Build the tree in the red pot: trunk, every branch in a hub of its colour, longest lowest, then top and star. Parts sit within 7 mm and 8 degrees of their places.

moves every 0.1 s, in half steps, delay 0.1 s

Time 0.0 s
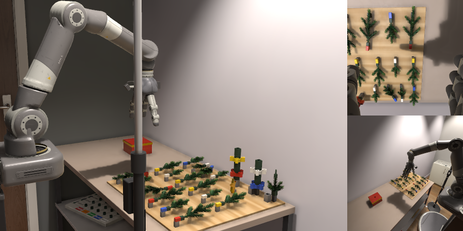C512 R470593677500600500451500587152t500408676i530590678m500590678r470590678e408490608

hold
B505500500
B517500500
B528500500
B528500500
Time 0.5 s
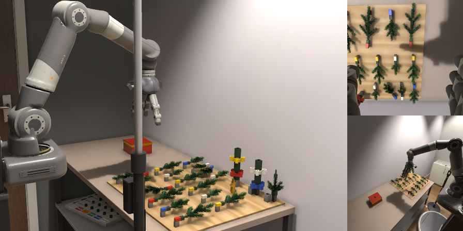C512 R474593679501600500451500587152t500408676i530590678m500590678r470590678e410490609

B518500500
hold
hold
hold
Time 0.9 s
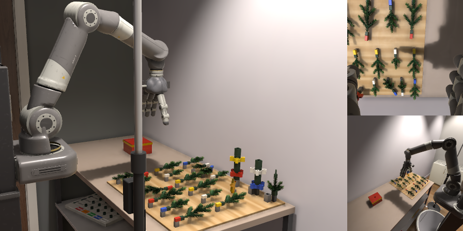C512 R480593682500600500451500587152t500408676i530590678m500590678r470590678e418490613

hold
hold
hold
R495506518501500497500t500505500i500495500m500495500r500495500
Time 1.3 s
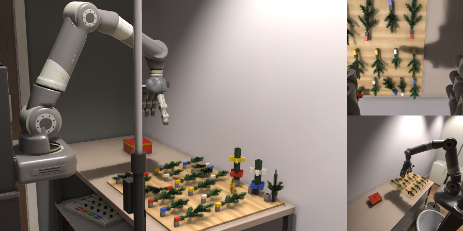C512 R480593682500600500451500587152t500408676i530590678m500590678r470590678e418490613

R488514541504500495500
R479524568505500492500i500496500m500496500r500496500
R474530586505500490500i500501500m500501500r500501500
R472534594507500488500t500506502i500497501m500497501r500497501
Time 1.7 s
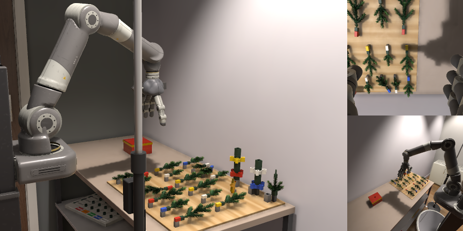C512 R477597693505600502451500587149t500413676i530585678m500585678r470585678e418492617

R472534597507500488500t500501500i500499500m500499500r500499500
R472532597509498487500t500505502i500496501m500496501r500496501
R470534598509498487500t500510503i500495501m500495501r500495501
R470534598507500486500t500500499i500501500m500501500r500501500
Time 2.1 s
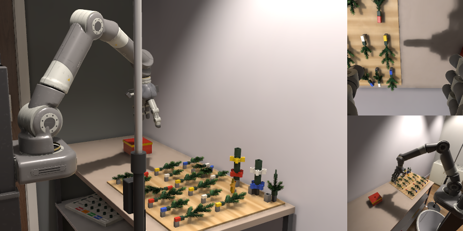C512 R471605715513599507451500587143t500416677i530583679m500583679r470583679e419497628

R470534598509500487500t500502500i500499500m500499500r500499500
R470534598509500487500t500495498i500502499m500502499r500502499
R472534597509500487500t500501500i500499500m500499500r500499500
R473534598509498487500t500496498i500502499m500502499r500502499
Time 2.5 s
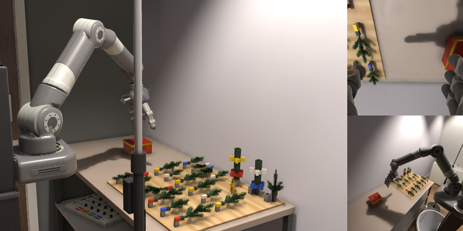C512 R464612737522597512451500587141t500418677i530582679m500582679r470582679e418504642

R471534599509498487500
R472534597509498487500
R472534597507500486500
R474536596507500486500
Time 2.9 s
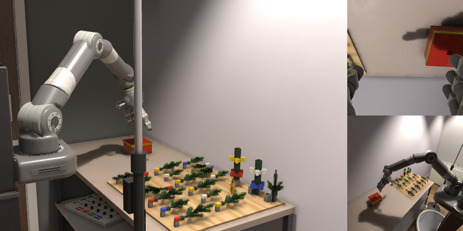C512 R458620759531594517451500587145t500415676i530584678m500584678r470584678e414516657

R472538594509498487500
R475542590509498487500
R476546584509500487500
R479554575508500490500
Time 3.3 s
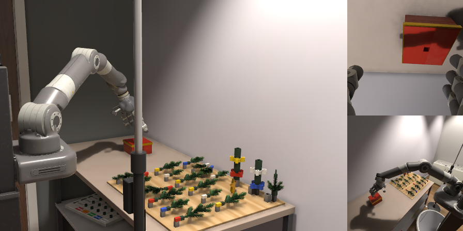C512 R452629779539590521451501587146t500414676i530584678m500584678r470584678e407533671

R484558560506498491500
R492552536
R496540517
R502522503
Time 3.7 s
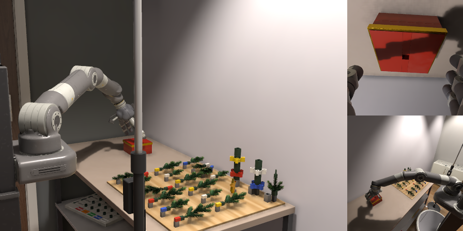C512 R449641791543587524451501587146t500414676i530584678m500584678r470584678e403552680

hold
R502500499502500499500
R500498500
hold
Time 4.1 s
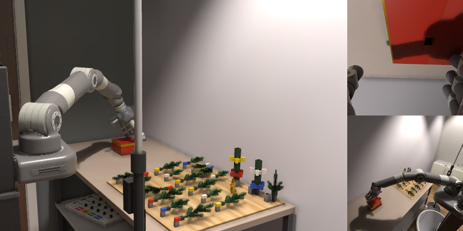C512 R449642791544587524451500587146t500414676i530584678m500584678r470584678e403554681

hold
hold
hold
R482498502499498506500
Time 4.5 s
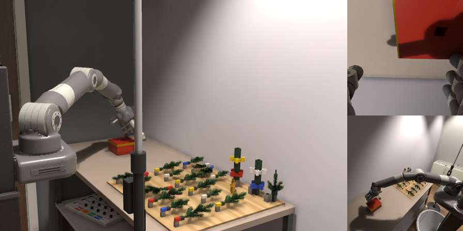C512 R449642791544587525451500587146t500414676i530584678m500584678r470584678e403554681

R460498504495496510500
R442496506491496515500
R432500506489494519500
R444516505491494515500
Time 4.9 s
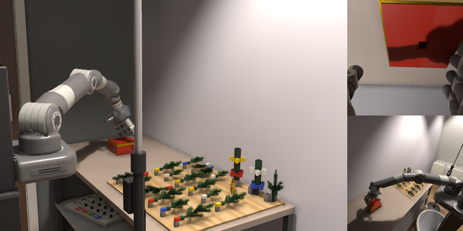C512 R439642792535591521448500586146t500414676i530584678m500584678r470584678e402556681

R464534504494498509500t500506500i500496500m500496500r500496500
R482556502t500513500i500489500m500489500r500489500
R496568500t500512500i500489500m500489500r500489500
R502558499t500508500i500489500m500489500r500489500
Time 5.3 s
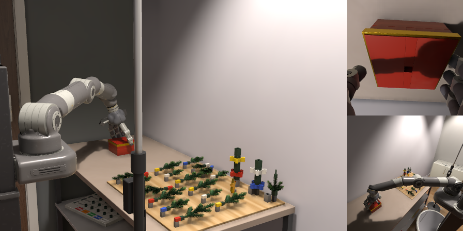C512 R431651793529594518447500585131t500423676i530577678m500577678r470576679e400566684

R503542498t500505500i500504500m500503500r500501500
R505520497t500504500
R505506497t500505500
Rt500506500m500502500
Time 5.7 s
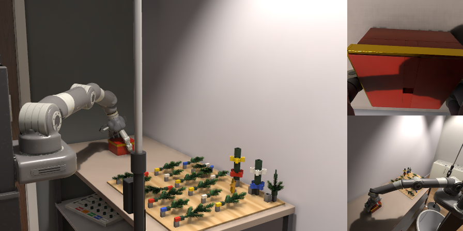C512 R431659793529594518447500585125t500429676i530579678m500578678r470577678e400573684

Rt500507500
Rt500497500i500497500m500498500r500498500
Rt500503501i500493501m500494501r500494501
Rt500512502i500488503m500490502r500489502
Rt500519501i500487503m500488502r500488502
R503498498
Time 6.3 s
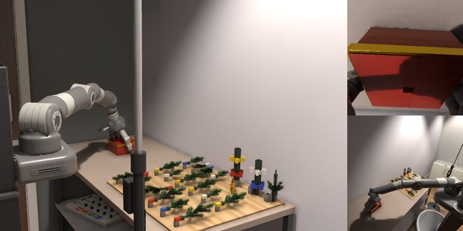C512 R431659793529594518447500585118t500434677i530577678m500575679r470574678e400573684

R502484492501498502500r500489501
R501472483r500489502
R501466468503498501500
R500466452503496501500r500487502
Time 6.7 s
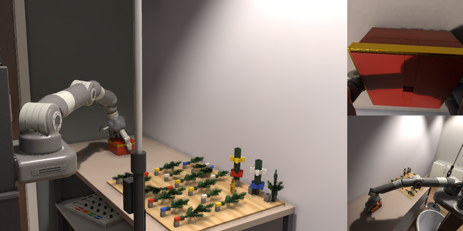C512 R431658791529594518446501584116t500435677i530575678m500574679r470574678e400567683

R496466446503494501500r500488502
R493464433502494499500
R491468420500494500500
R492476410501494502500
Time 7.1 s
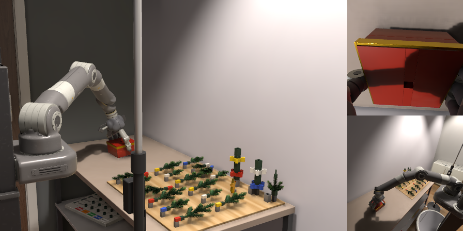C512 R431654780529594519444500583116t500435677i530575679m500575679r470575679e402545678

R492482403501494502500
R491486397500494500500
R490490392498494501500
R492492391498492501500
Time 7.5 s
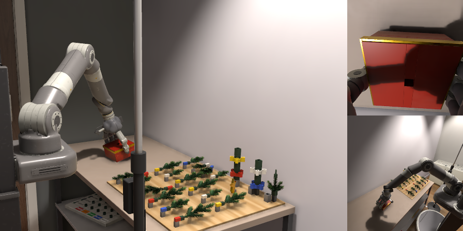C512 R429652761528594522439499580117t500435677i530576679m500576679r470576678e402526668

R493494393498492501500
R493500397497494499500i500489502m500488502r500485502
R494508406496496500500
R494514432
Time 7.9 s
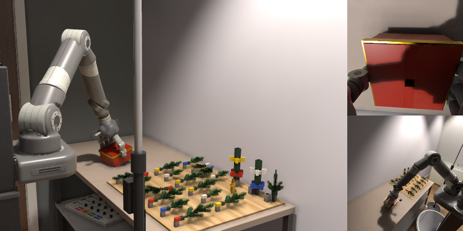C512 R428652740526594524435499576117t500436677i530576679m500577678r470578678e400513659

R497514469500498500500i500492501
R495516482
R496522483
R499524487498500501500
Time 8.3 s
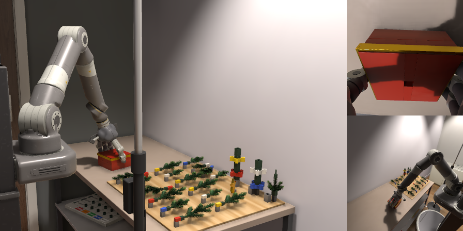C512 R427655731526594523434500575118t500434677i530574679m500575679r470577678e399511657

hold
hold
hold
hold
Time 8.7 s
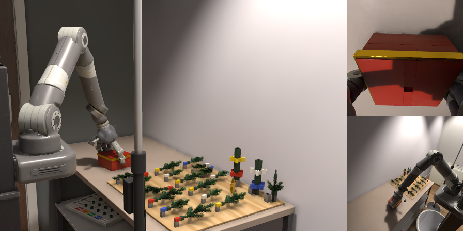C512 R427657730525594523434499575116t500435677i530574678m500574679r470576678e399512658

R500520496t500514501i500497501m500492502r500489503
R501520497t500503503i500505500m500498502r500500501
Rt500487503i500528493m500503502r500521496
Rt500478500i500536488m500514500r500536488
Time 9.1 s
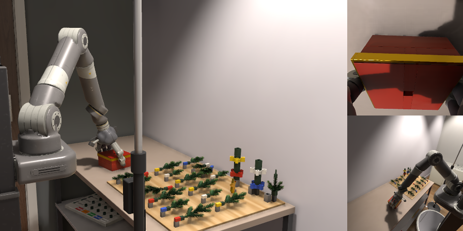C512 R427658730525594523434500575119t500434678i530579678m500576679r470577678e399513659

Rt500475497i500537483r500540482
Rt500483497i500525485m500508499r500525486
Rt500491498i500515489r500513491
Rt500497499m500502500r500508494
